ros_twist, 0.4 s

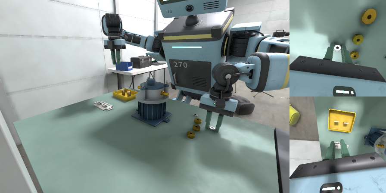R 429 -297 221, -1 0 -100, -30 95 0, 18. L 415 250 13, 1 -1 -100, 0 -100 1, 24. Base. Camera 915 335 311, -71 -61 -36, -65 76 -1

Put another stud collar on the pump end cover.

right_twist: {linear: {x: 0.000, y: 0.000, z: 0.000}, angular: {x: 0.00, y: 0.00, z: 0.00}}
right_gripper: {position: 0.018}
left_twist: {linear: {x: 0.000, y: 0.000, z: 0.015}, angular: {x: 0.00, y: 0.00, z: 0.00}}
left_gripper: {position: 0.013}
cmd_vel: {linear: {x: 0.000, y: 0.000}, angular: {z: 0.000}}
